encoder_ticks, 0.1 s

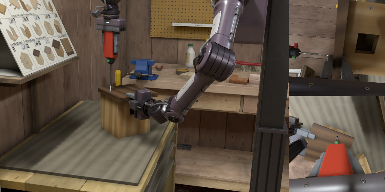R joints 114 -15 -122 59 -69 39 -89, 535 89 369, 0 -1 -100, 96 -29 1, 42. L joints 3 53 -64 95 33 27 -48, 443 129 185, 74 -68 1, 0 -1 -100, 15. Torso joints 920. Base. Camera 19 1569 595, 24 -94 -26, -97 -25 2
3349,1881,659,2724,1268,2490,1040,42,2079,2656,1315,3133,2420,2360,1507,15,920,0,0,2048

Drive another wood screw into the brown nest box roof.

3350,1883,661,2728,1267,2488,1042,32,2078,2655,1316,3131,2423,2364,1510,0,920,0,0,2048
